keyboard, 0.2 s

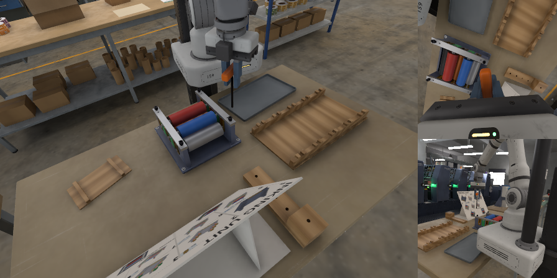R 31 301 478, 0 100 1, 86 1 -51, 17. Base. Camera 552, -7 73 68, 100 9 0

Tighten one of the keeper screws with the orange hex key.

> a4 f4 w9 q15 x17
